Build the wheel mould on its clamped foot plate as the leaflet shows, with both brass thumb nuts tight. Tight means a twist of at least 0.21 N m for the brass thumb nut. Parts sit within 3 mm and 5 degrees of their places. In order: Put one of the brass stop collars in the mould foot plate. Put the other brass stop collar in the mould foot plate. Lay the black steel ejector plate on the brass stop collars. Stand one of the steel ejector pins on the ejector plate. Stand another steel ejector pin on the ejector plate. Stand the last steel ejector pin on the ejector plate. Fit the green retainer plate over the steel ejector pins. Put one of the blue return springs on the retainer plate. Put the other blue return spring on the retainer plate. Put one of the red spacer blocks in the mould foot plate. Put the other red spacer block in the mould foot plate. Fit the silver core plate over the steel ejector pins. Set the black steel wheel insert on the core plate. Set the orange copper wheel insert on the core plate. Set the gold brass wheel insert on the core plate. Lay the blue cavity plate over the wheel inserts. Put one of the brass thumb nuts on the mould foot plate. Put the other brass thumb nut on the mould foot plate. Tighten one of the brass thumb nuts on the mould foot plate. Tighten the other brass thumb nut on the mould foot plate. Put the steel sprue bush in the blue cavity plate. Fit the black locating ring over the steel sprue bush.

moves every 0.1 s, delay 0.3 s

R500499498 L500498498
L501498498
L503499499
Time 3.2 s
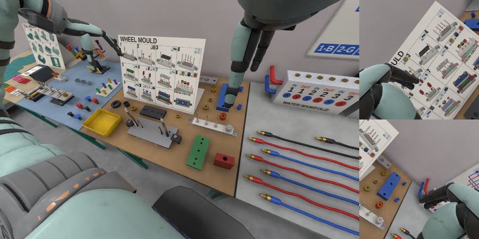C553 R521530287500600500554500584081t513490603i518589604m503590605e577485236 L441541339500600500446500416081t513510603i518411604m503410605e380541287 E533544

L505501500500501499500
R501498499 L508502501499502499500e504506509
L512502501498502498500e506505512
L516503502498503498500e506504512
L519504502499504498500e508504514
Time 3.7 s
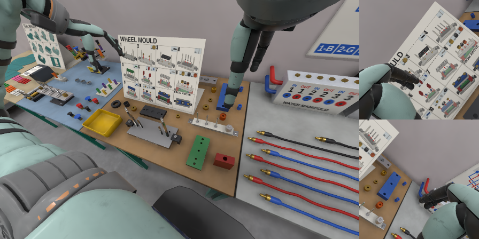C553 R521530287500600500554500584081t513490603i518589604m503590605e577485236 L442542340501600499445500417081t513510603i518411604m503410605e381542289 E533544

L522503502499504498500e510505517
L525502502498504498500e511503518
L527502501498504498500e513501519
L528501501499504499500e514498519
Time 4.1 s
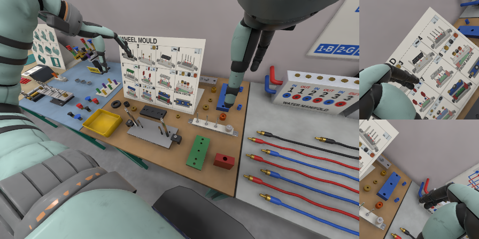C553 R521530288500600500554500584081t513490603i518589604m503590605e577485236 L450544341503600496441499419081t513510603i518411604m503410605e384543295 E533544

L528499500500504500500e515496519
L528498499500504500500e516493518
L527497499500503500500e515492516
L525495499501502501500e514490514
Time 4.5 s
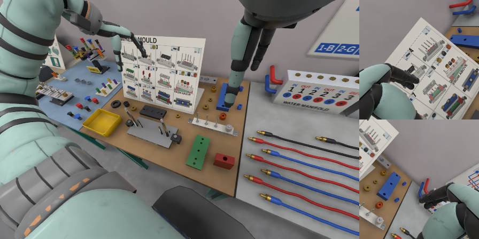C553 R521530287500600500554500584081t513490603i518589604m503590605e577485235 L460545342504600493437497423081t513510603i518411604m503410605e389542301 E533544

L523493499501501501500e514489513
L520491499502500501500e515485511
L516491499502499502500
L513490499502498501500e509486505
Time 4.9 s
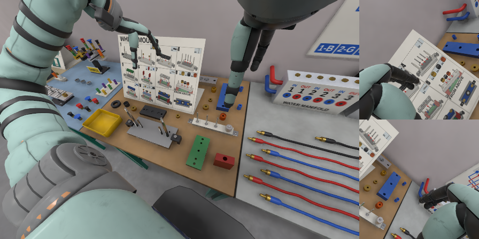C553 R521530287500600500554500584081t513490603i518589604m503590605e577485235 L472545343502600493433496426081t513510603i518411604m503410605e395537308 E533544

L510489500502497500500e508486503
L507489501502497501500e505485500
L504490501502496500500e504485498
L502490500502496500500e501488497
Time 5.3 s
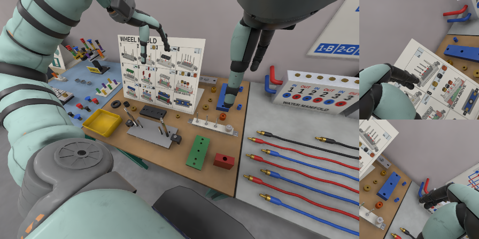C553 R521530287500600500554500584081t513490603i518589604m503590605e576485235 L479541343499600495435496424081t513510603i518411604m503410605e400530311 E533544

L501490500502496500500e501489497
L499491501502496499500e500491496
L498492501501496499500e499493496
L498494500501497499500e499494496
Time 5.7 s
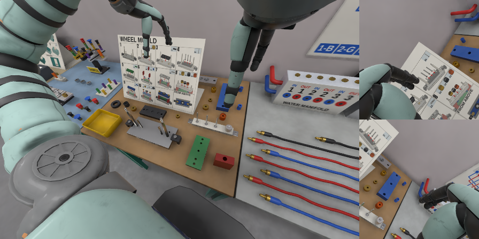C553 R521530287500600500554500584081t513490603i518589604m503590605e576485236 L481537344498600498440497420081t513510603i518411604m503410605e402523310 E533544

L499495499501497499500e499496497
L499495499e500498499
L499496499500499500500e500498499
L499497499500499500500
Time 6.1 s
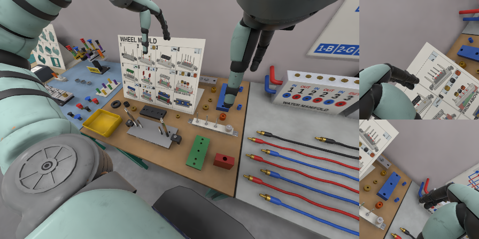C553 R521530287500600500554500584081t513490603i518589604m503590605e576485236 L480535345499600499444499417081t513510603i518411604m503410605e401520308 E533544

hold
hold
hold
hold
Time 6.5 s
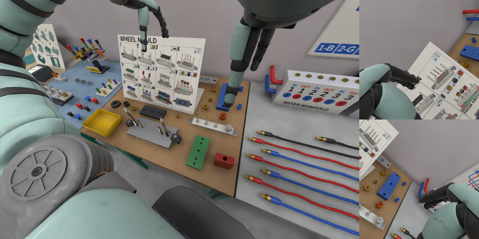C553 R521530287500600500554500584081t513490603i518589604m503590605e576485235 L480534345500600500446499416081t513510603i518411604m503410605e401519308 E533544

L501498498
L501497497
L501497497
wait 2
R500499498
R500499498500500501500
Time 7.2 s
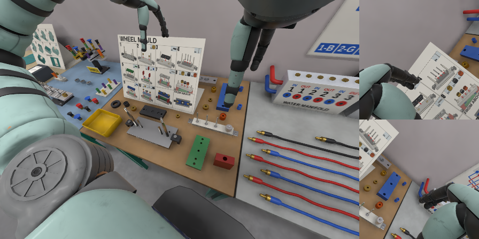C553 R521530287500600500554500584081t513490603i518589604m503590605e576485235 L480533345500600500446499416081t513510603i518411604m503410605e401519308 E533544

R499501497499501503500
R497503495498501507500e504502500
R494505493497502511500e507502498
R492506490496503514500e509504499
R489507488494505518500e512506499
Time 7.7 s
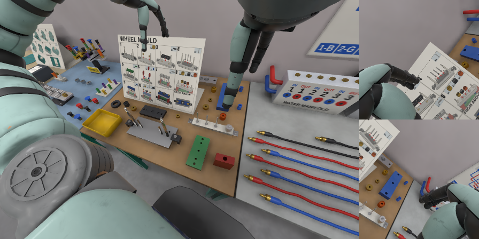C553 R521531287497600499555503584081t513490603i518589604m503590605e577485236 L480533345500600500446499416081t513510603i518411604m503410605e401519308 E533544

R486506485491507523500e514507498
R483504483489509527500e517508497
R480501480487512531500e519509496
R477496478484516535500e520511495
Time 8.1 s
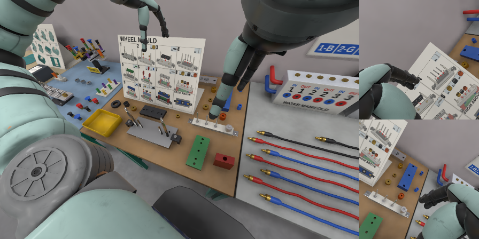C553 R515534283472596492556523579081t513490603i518589604m503590605e581486235 L480534345500600500446499416081t513510603i518411604m503410605e401519308 E533544

R476490478479520538500e522513494
R477482479475523540500e523514492
R480473483470527542500e524515491
R485466488464531544500e525517490
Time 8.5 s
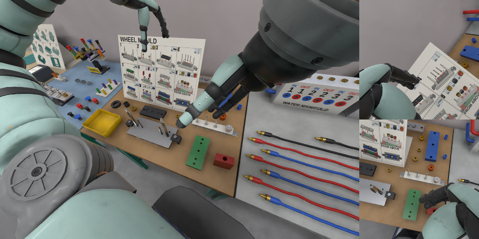C553 R504534274429568485550565558081t513490603i518589604m503590605e589490233 L480534345500600500446499416081t513510603i518411604m503410605e401519308 E533544

R492460496460533545500e524517488
R502456507456535546500e524518486
R516454519453536547500e524520484 L500498498
R532455531452537549500e524520481
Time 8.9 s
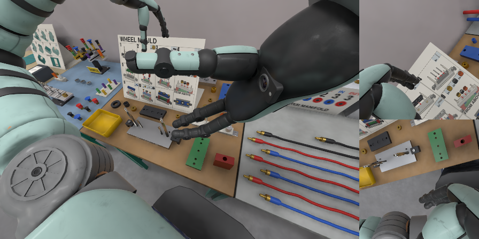C553 R495519269400507507507600502081t513490603i518589604m503590605e598495228 L480534345500600500446499416081t513510603i518411604m503410605e401519308 E533544

R550457541453538551500
R570463547456540552500
R589473547459542553500
R604485541462543552500e517518468
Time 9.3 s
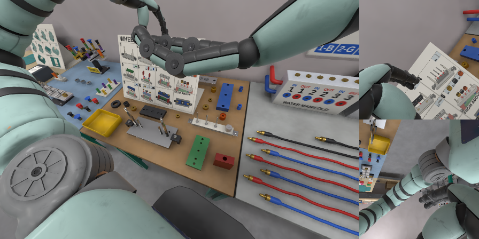C553 R505499282434470569430558458081t513490603i518589604m503590605e608502220 L480534345500600500446500416081t513510603i518411604m503410605e401519308 E533544

R612500528465543551500e515518467
R612516512468543549500e511515466
R606527495470542546500e508513466
R594535480471539543500e505512468
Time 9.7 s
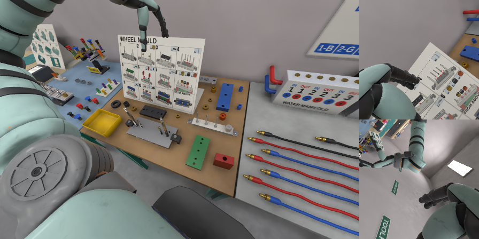C553 R548491303506502600405471506081t513490603i518589604m503590605e616509207 L480533345500600500446499416081t513510603i518411604m503410605e401519308 E533544

R579539468473536539500e502509469
R564540460475534535500e500507472
R551538454476531531500e498505474
R538533452478527527500e497504477
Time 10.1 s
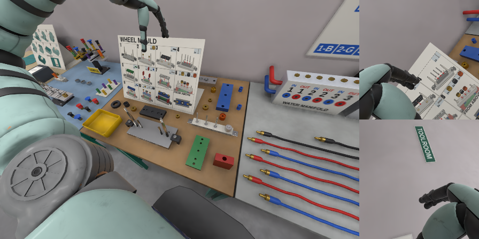C553 R593507299538560570463440571081t513490603i518589604m503590605e620515192 L480534345500600500446499416081t513510603i518411604m503410605e401519308 E533544

R527528454481524523500e496503480
R519523457483520520500e496503483
R513517461485516516500e497503486
R509512466487513513500
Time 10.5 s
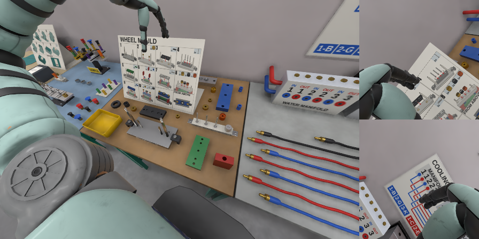C553 R614526275521594526528469591081t513490603i518589604m503590605e618518176 L480533345500600500446499416081t513510603i518411604m503410605e401519308 E533544

R505508472489511510500
R503506479492508507500
R502503487495504504500
R501500493497502502500
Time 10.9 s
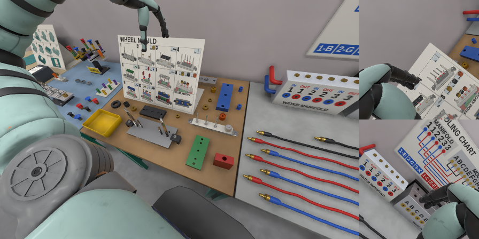C553 R618532261505600507549492587081t513490603i518589604m503590605e616519171 L480534345500600500446499416081t513510603i518411604m503410605e401519308 E533544

hold
hold
hold
hold
